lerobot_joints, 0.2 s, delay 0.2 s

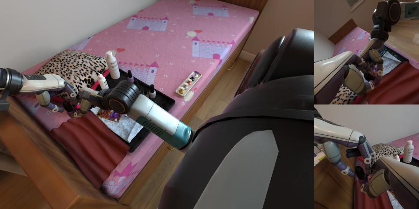R joints 2 12 -5 125 20 -57 60, 514 -112 191, 37 71 -60, 88 -47 -2, 4, tips 15 31 122, 16 67 123, 7 33 70, -7 29 64, -17 31 56. L joints 87 18 -91 82 106 -54 -37, 517 -107 230, -7 -1 -100, 6 100 -2, 28, tips 15 -25 122, 24 -69 123, 6 -69 123, -8 -30 74, -18 -31 65. Torso joints 299. Camera 116 -58 616, 36 -47 -81, -79 -61 0
{"right_j1.pos": 1.8, "right_j2.pos": 12.0, "right_j3.pos": -5.3, "right_j4.pos": 124.6, "right_j5.pos": 20.0, "right_j6.pos": -56.9, "right_j7.pos": 59.6, "right_grip.pos": 4, "right_thumb_x.pos": 14.9, "right_thumb_y.pos": 31.0, "right_thumb_z.pos": 121.7, "right_index_x.pos": 15.6, "right_index_y.pos": 67.3, "right_index_z.pos": 122.8, "right_middle_x.pos": 6.8, "right_middle_y.pos": 32.7, "right_middle_z.pos": 70.3, "right_ring_x.pos": -7.5, "right_ring_y.pos": 29.1, "right_ring_z.pos": 64.0, "right_little_x.pos": -16.8, "right_little_y.pos": 31.4, "right_little_z.pos": 56.4, "left_j1.pos": 87.2, "left_j2.pos": 17.5, "left_j3.pos": -91.3, "left_j4.pos": 81.5, "left_j5.pos": 106.2, "left_j6.pos": -54.0, "left_j7.pos": -36.7, "left_grip.pos": 30, "left_thumb_x.pos": 15.1, "left_thumb_y.pos": -25.2, "left_thumb_z.pos": 121.9, "left_index_x.pos": 23.7, "left_index_y.pos": -68.5, "left_index_z.pos": 122.7, "left_middle_x.pos": 6.1, "left_middle_y.pos": -68.5, "left_middle_z.pos": 122.5, "left_ring_x.pos": -8.3, "left_ring_y.pos": -30.4, "left_ring_z.pos": 73.6, "left_little_x.pos": -18.0, "left_little_y.pos": -31.1, "left_little_z.pos": 65.2, "t1.pos": 299.3}

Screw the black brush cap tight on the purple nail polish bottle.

{"right_j1.pos": 1.9, "right_j2.pos": 12.1, "right_j3.pos": -5.3, "right_j4.pos": 124.8, "right_j5.pos": 19.9, "right_j6.pos": -57.2, "right_j7.pos": 59.7, "right_grip.pos": 0, "right_thumb_x.pos": 18.1, "right_thumb_y.pos": 53.8, "right_thumb_z.pos": 112.7, "right_index_x.pos": 19.2, "right_index_y.pos": 44.1, "right_index_z.pos": 116.9, "right_middle_x.pos": 6.7, "right_middle_y.pos": 32.7, "right_middle_z.pos": 70.3, "right_ring_x.pos": -7.7, "right_ring_y.pos": 29.3, "right_ring_z.pos": 63.1, "right_little_x.pos": -16.8, "right_little_y.pos": 31.3, "right_little_z.pos": 56.5, "left_j1.pos": 91.4, "left_j2.pos": 22.0, "left_j3.pos": -98.2, "left_j4.pos": 97.4, "left_j5.pos": 74.1, "left_j6.pos": -43.1, "left_j7.pos": 18.7, "left_grip.pos": 30, "left_thumb_x.pos": 14.9, "left_thumb_y.pos": -25.6, "left_thumb_z.pos": 121.8, "left_index_x.pos": 23.5, "left_index_y.pos": -68.6, "left_index_z.pos": 122.6, "left_middle_x.pos": 6.2, "left_middle_y.pos": -68.7, "left_middle_z.pos": 122.6, "left_ring_x.pos": -8.7, "left_ring_y.pos": -31.4, "left_ring_z.pos": 77.5, "left_little_x.pos": -18.1, "left_little_y.pos": -32.3, "left_little_z.pos": 69.6, "t1.pos": 298.2}
